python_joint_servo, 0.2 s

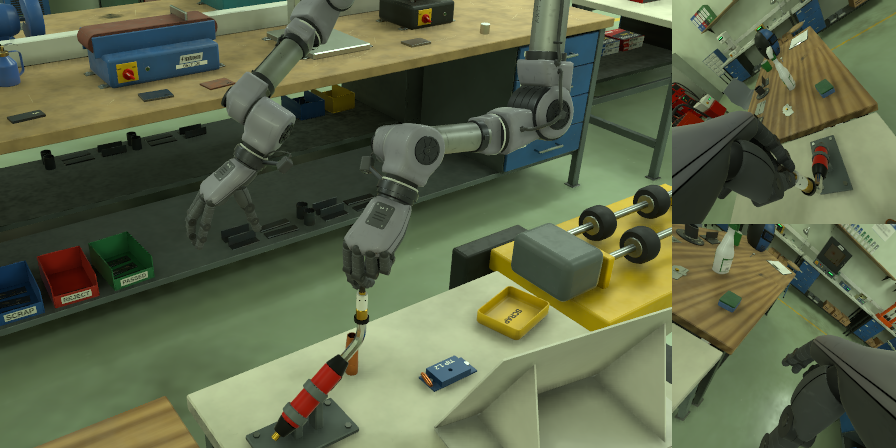R joints 53 -22 8 137 32 -135, 616 85 983, 0 0 -100, 100 0 0, 96, tips 15 -12 123, 26 105 124, 5 106 125, -16 106 122, -40 102 103. L joints 4 14 91 -2 -62 29, 504 399 1029, 0 -2 -100, -91 -42 1, 0, tips 15 -41 123, 21 -56 125, 5 -42 121, -12 -43 56, -28 -40 51. Torso joints 715. Camera 1008 1249 1685, -41 -77 -49, -88 47 0
right.servo_j([0.922, -0.391, 0.136, 2.388, 0.566, -2.360])
right.gripper.move(0.096)
right.move_thumb(0.015, -0.012, 0.123)
right.move_index(0.026, 0.105, 0.124)
right.move_middle(0.005, 0.106, 0.125)
right.move_ring(-0.016, 0.106, 0.122)
right.move_little(-0.040, 0.102, 0.103)
left.servo_j([0.072, 0.247, 1.597, -0.029, -1.086, 0.501])
left.gripper.move(0.000)
left.move_thumb(0.015, -0.041, 0.123)
left.move_index(0.021, -0.056, 0.125)
left.move_middle(0.005, -0.042, 0.121)
left.move_ring(-0.012, -0.043, 0.056)
left.move_little(-0.028, -0.040, 0.051)
torso.move(0.715)

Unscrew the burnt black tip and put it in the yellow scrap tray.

right.servo_j([0.916, -0.391, 0.147, 2.392, 0.569, -2.367])
left.servo_j([0.164, 0.122, 1.466, -0.404, -1.252, 0.985])
left.move_thumb(0.020, -0.074, 0.105)
left.move_index(0.019, -0.034, 0.115)
left.move_middle(0.005, -0.032, 0.115)
left.move_little(-0.027, -0.039, 0.051)
